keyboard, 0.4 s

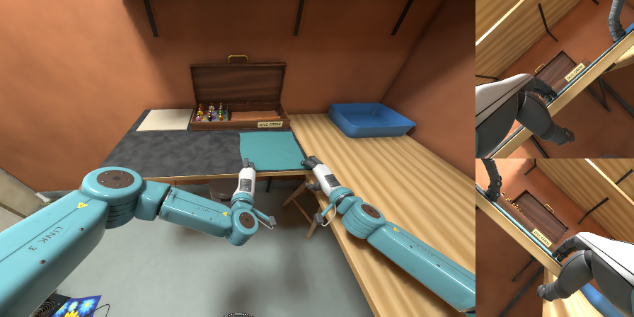R 255 444 391, -14 70 70, -14 -72 68, 64, tips 15 8 124, 21 87 125, 4 87 125. L 39 447 380, 5 70 72, -5 72 -69, 74, tips 15 -2 124, 21 -91 125, 4 -91 125. Base. Head -3 43. Camera 426, 0 68 73, 100 0 0

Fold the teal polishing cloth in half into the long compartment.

R> s2 x16 middle 0 -1 -1 L> f1 s3 x15
